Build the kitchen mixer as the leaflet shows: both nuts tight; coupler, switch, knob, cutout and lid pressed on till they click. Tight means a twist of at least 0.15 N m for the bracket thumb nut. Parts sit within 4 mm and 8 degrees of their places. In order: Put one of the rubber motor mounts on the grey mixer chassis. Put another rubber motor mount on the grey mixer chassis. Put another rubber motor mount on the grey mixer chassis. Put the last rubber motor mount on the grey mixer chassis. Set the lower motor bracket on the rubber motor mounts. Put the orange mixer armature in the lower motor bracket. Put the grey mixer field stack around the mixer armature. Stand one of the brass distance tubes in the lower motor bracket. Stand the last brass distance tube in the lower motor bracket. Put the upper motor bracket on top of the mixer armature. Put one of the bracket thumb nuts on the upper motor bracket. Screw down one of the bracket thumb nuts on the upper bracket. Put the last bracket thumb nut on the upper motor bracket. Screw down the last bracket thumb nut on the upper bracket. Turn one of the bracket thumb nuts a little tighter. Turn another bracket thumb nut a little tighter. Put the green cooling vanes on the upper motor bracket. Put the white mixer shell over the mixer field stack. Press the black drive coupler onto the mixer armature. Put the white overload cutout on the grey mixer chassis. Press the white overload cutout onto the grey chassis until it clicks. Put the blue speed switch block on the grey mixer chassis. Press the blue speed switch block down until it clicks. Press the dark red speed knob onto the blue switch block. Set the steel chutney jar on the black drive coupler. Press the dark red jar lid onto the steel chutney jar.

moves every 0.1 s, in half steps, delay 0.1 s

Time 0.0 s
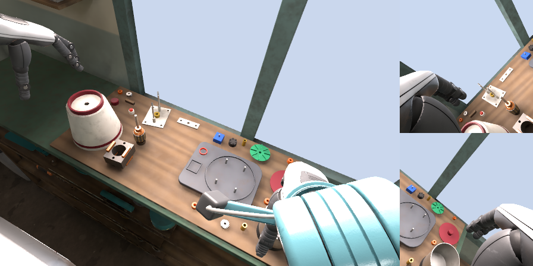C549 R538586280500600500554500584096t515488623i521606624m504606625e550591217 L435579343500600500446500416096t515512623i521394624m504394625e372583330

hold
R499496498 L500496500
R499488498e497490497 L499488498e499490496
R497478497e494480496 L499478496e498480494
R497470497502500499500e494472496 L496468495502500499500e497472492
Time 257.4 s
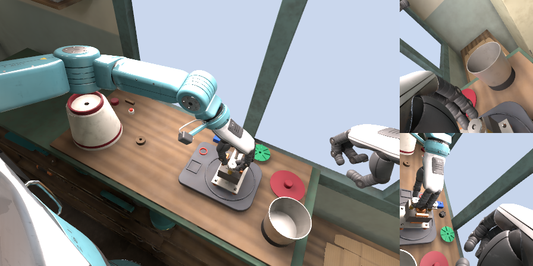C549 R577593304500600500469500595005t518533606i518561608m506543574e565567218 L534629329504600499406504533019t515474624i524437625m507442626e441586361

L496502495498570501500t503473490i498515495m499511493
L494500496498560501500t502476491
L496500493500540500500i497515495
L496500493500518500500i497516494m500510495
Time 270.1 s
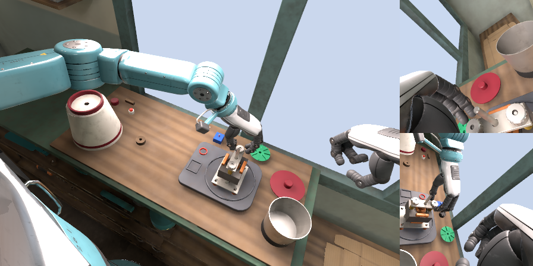C549 R577593304500600500469500595005t518533606i518561608m506543574e565567218 L540629342504600499400504508026t515473624i523433625m506433625e443582360

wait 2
Lt500496500i500504500m500504500
L500502500500498500500
L500502500500500500500t500496500i500504500m500504500
L500500500500504500500t500501500i500504500m500504500
L500500500500502500500i500504500m500504500
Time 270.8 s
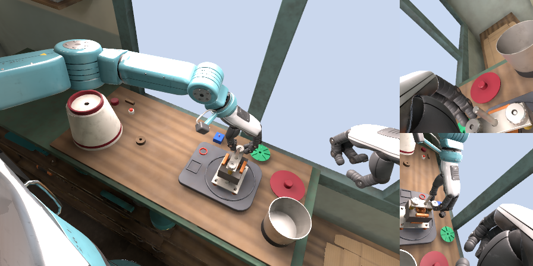C549 R577593304500600500469500595005t518533606i518561608m506543574e565567218 L540629342504600499400504508019t515471624i523437625m506437625e443582360

L500500500500502500500i500502500m500499500
L499500498500528500500t501490498i500503499m500503499e502492499
L497502499500560500500t502479494i499508497m499508496
L498500501500574500500t503473490i498512495m499512494e525498479
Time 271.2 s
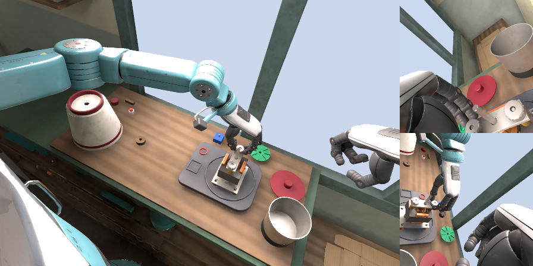C549 R577593303500600500469500595005t518533606i518561608m506543574e565567218 L540629342503600499402503522017t516470624i524438625m506438625e444581360

L497500499500576500500m499512494
L497500499500570500500t502476491i498513496m500513495e546484455
L497500497500560500500t501476491i498513496
L497500497500538500500e539480460
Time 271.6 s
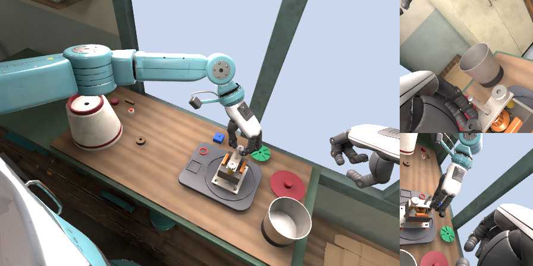C549 R577593304500600500469500595005t518533606i518561608m506543574e565567218 L539629342503600497429504570014t516468624i524439625m506438625e453579350

L497500497500516500500
hold
hold
hold
Lt502480493i498509496m500511495
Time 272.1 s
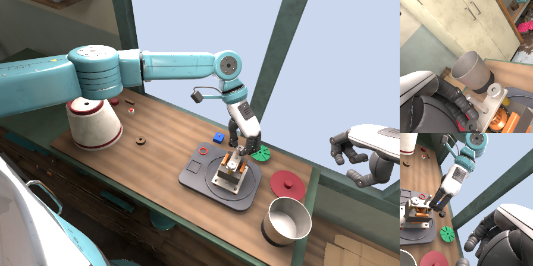C549 R577593304500600500469500595005t518533606i518561608m506543574e565567218 L539629342503600496434505575014t515468624i524440625m506438625e456578348

L497500497503496501500t501492498i499503499m500504499
L499500498503472501500t500501500i500499500m500499500
L500500500501448502500t500501500i500499500
L500500500500434500500t501501500i500498500m500498500
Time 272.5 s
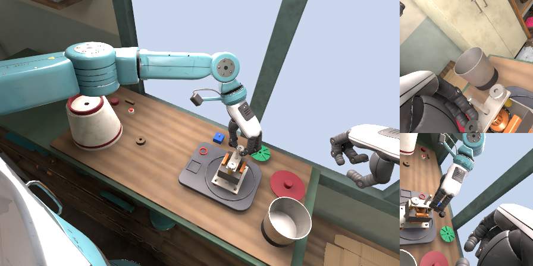C549 R577593303500600500469500595005t518533606i518561608m506543574e565567218 L539629342502600498425503566017t514470624i524439625m506437625e453578351

L501500502500430500500t501501500i500498500m500498500e458468544
L503500501499428498500t501503500i500496500m500497500
L502500499499432498500i500496500
L501500497499456498500e494480506
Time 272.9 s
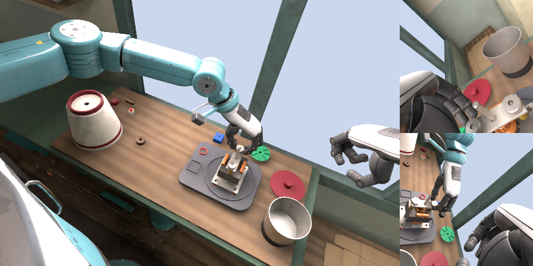C549 R577593303500600500469500595005t518533606i518561608m506543574e565567218 L540629342503600499402503521023t515472624i524435625m506434626e445573360

hold
hold
hold
hold
hold
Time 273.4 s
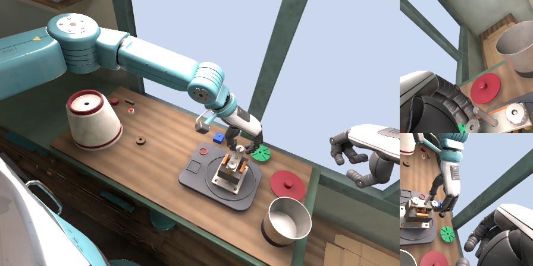C549 R577593303500600500469500595005t518533606i518561608m506543574e565567218 L540629342504600500400504508025t515473624i524433625m506433626e444570361

L500500500500498500500t500497500i500502500m500504499
L500500500500496500500t500495500i500504500m500506499
L500500500500500500500t500495500i500504500m500505500
L500500500500506500500t500501500i500504500m500504500
L500500500500502500500t500501500i500504500m500499500
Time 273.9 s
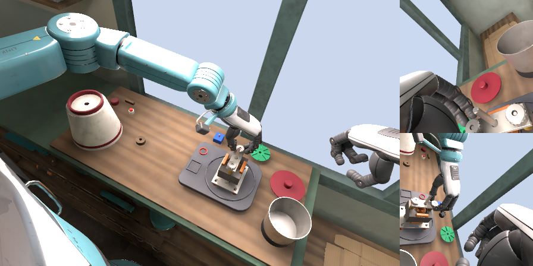C549 R577593304500600500469500595005t518533606i518561608m506543574e565567218 L540629342504600500400504507019t515471625i524436625m506437625e444570361

L500500500500500500500i500504500
L498500501500524500500i500505500
L498500501500554500500t501490498i499503499m500505499
L498502501500572500500t501484495i499506497m500509497
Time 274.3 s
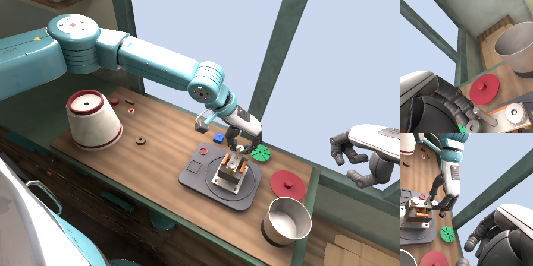C549 R577593303500600500469500595005t518533606i518561608m506543574e565567218 L540629342504600499402504520019t515472625i524439626m506436625e445573360

L497502499500576500500t501482495i498508497m499509497
L497500499500570500500t501482494i498510496m499510496
L497500499500562500500t501480493i498511496m499511495
L497500497500544500500t501478492i498512496m500512495
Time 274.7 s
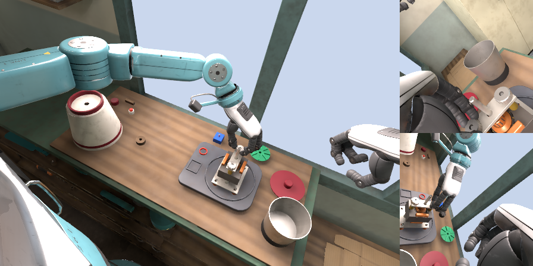C549 R577593304500600500469500595005t518533606i518561608m506543574e565567218 L539629342503600497421504561014t516468624i524439625m506438625e450578355

Lt501476491
L497500497502506499500i498512496
Lt501476491
hold
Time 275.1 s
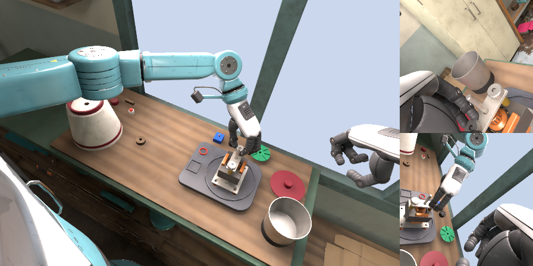C549 R577593304500600500469500595005t518533606i518561608m506543574e565567218 L539629342503600496434505575014t516468624i524441625m506438625e456578348

Lt500483494i498508497m500509496
L497500499t500495499i499502499m500503499
L497500499501492502500t500501500i500499500m500499500
L500500500503468501500i500499500m500499500
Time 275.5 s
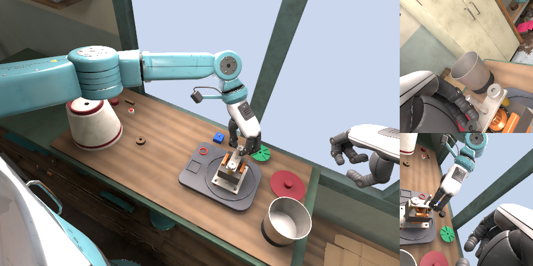C549 R577593304500600500469500595005t518533606i518561608m506543574e565567218 L539629342503600496434505575014t515469624i524440625m506438625e456578348

L501502502503444501500t501501500i500498500m500498500e447492558
L501500502502432499500t501502500i500497500m500498500
L501500502499428498500t501503500i500496500m500497500
L503500501499426498500i500497500
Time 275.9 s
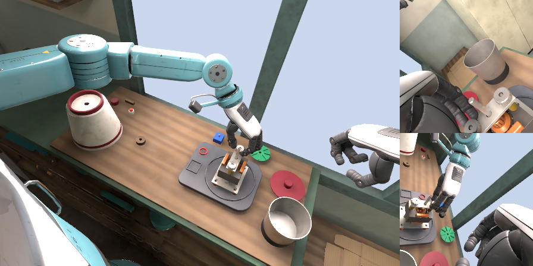C549 R577593303500600500469500595005t518533606i518561608m506543574e565567218 L539629342502600499410503544020t516471624i524437625m506435625e446575359

L502500499499436498500t500501500
L502498499499462498500
Li500498500
Lt499500500
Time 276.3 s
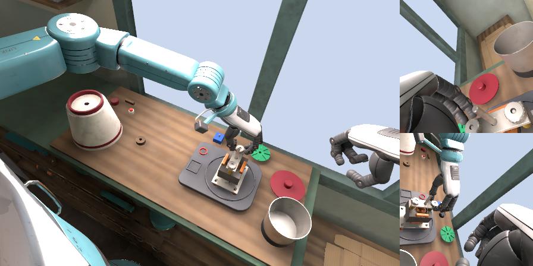C549 R577593303500600500469500595005t518533606i518561608m506543574e565567218 L540629342504600500400504509024t516473624i524435625m506433625e444570361

hold
Lt499499500i500501500m501501500
L499500498500498500500t500495500i500504500m501505500
L500500500500496500500
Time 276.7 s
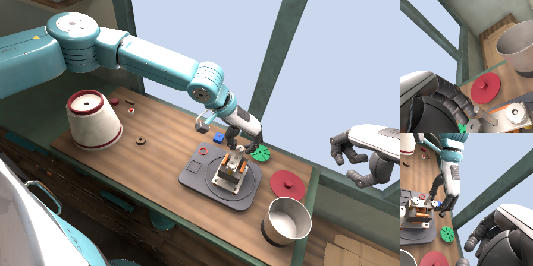C549 R577593303500600500469500595005t518533606i518561608m506543574e565567218 L540629342504600500400504508023t515472624i524434625m506434626e444570361

L500500500500500500500t500495500i500505500m500506500
L500500500500506500500t500501500i500505500m500506500
L500500500500504500500i500505500m500501500
L500502500500498500500t500492498i499502499m500504498
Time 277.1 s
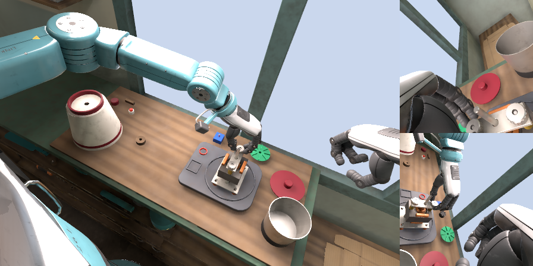C549 R577593304500600500469500595005t518533606i518561608m506543574e565567218 L540629342504600500401504509018t515471625i524438626m507439626e444570361

L497502499500516500500t501480494i498506498m499508496
L497502499501546502500t503471490i498510496m499512494
L497500499501568502500t503472489i498512495m499513493
L499500498500574500500i498514495m499514494
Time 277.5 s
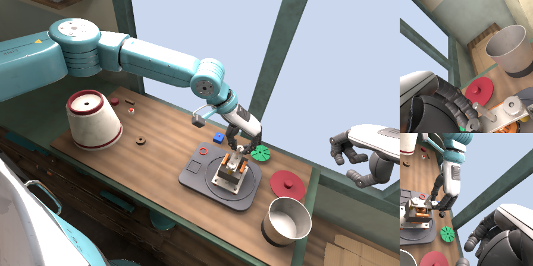C549 R577593304500600500469500595005t518533606i518561608m506543574e565567218 L539629342503600499404503529014t517468624i524438626m506439625e444572360

L499500496499572498500t500475490
L496500495500566500500t499475490m500513494
L496500495500552500500t498475490
L496500493500528500500
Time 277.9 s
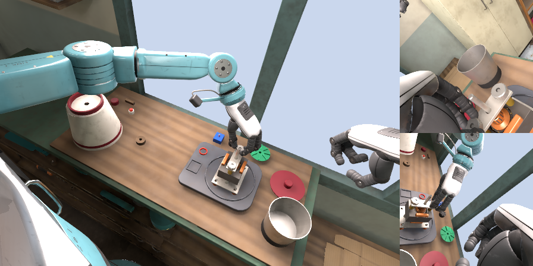C549 R577593304500600500469500595005t518533606i518561608m506543574e565567218 L540629342503600497431504572013t519467624i524438625m505440625e454578350

hold
L496500495501502502500t496475490i498513495
hold
hold
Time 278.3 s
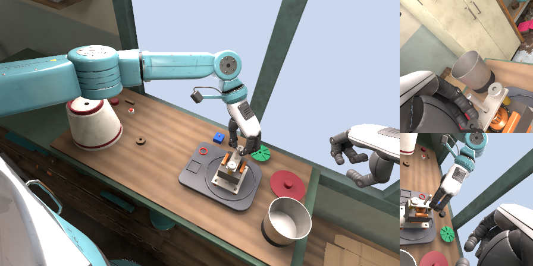C549 R577593304500600500469500595005t518533606i518561608m506543574e565567218 L539629342503600497434505575013t518467624i524439625m506439625e455578348

Lt497478492i498511496m500511495
L497500497501496502500t498491497i499504499m500505498
L497500499501472502500t501500500i500499500m500500499
L499500498501446502500t501501500i500498500m500499500e448494559
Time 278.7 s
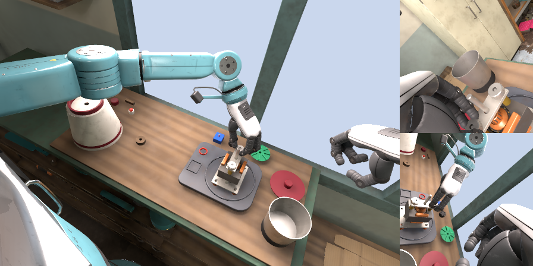C549 R577593304500600500469500595005t518533606i518561608m506543574e565567218 L539629342503600497431504572014t518468624i524439625m506439626e455578349

L499500498500432500500t501501500i500498500m500499500
L500500500500428500500t501501500i500498500m500499500
L502500499500426500500t500504500i500496500m500496500
L502500499499434498500t498504500m500496499
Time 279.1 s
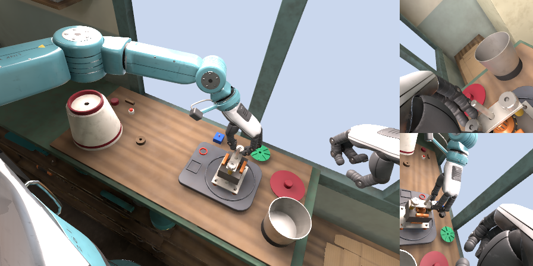C549 R577593303500600500469500595005t518533606i518561608m506543574e565567218 L539629342503600499405503532020t518471625i524436625m506435626e446575359

L502500499499460498500m501497499
L500500500499484498500t498501500m501499500
hold
Lt499500500m500501500
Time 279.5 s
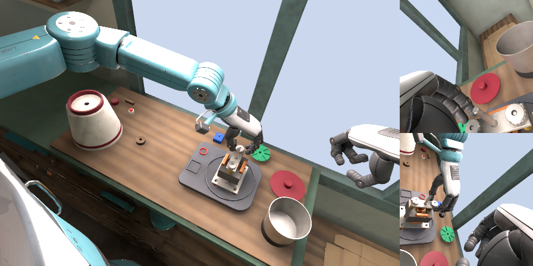C549 R577593304500600500469500595005t518533606i518561608m506543574e565567218 L540629342504600499400504508026t516474625i524433625m507432625e444569361

Lt499499500
Lt499494500i499504500m500506500
L501500502500498500500m500505500
Lt500495500i500505500m500505500
L500500500500504500500t500500499i500505500m500506500
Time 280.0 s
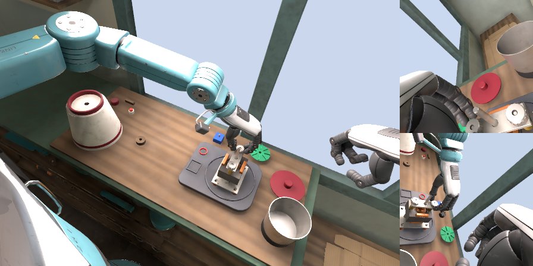C549 R577593304500600500469500595005t518533606i518561608m506543574e565567218 L540629342504600499400504507019t515471625i524437625m507437626e444569361

Li500505500m500501499
L500500500500498500500t500491498i499502499m500503498
L497502499501512502500t501480494i499505497m499507496
L497500499501544502500t503471490i498510496m499512495
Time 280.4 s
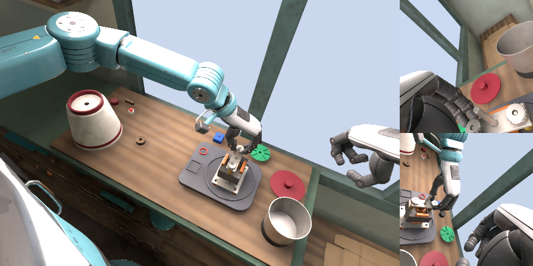C549 R577593304500600500469500595005t518533606i518561608m506543574e565567218 L540629342504600500400504509017t515470624i524439625m507438625e444569361

L500500500500566500500t502476491i498510496m499511495
L499500498500574500500i498511496
L499500496500574500500t499477491i498513495m500511495
L497500497500568500500t498476490i498514495
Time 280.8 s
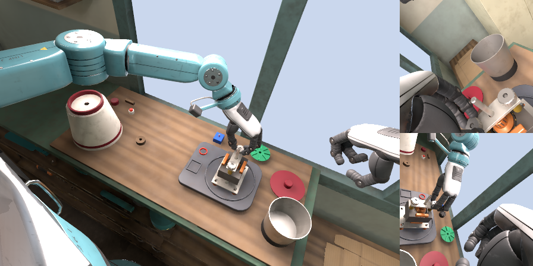C549 R577593304500600500469500595005t518533606i518561608m506543574e565567218 L539629342503600498414503551013t520467624i524438625m505439625e447576358

L496500495500554500500t496476490
L496500493500530500500t495476490
hold
hold
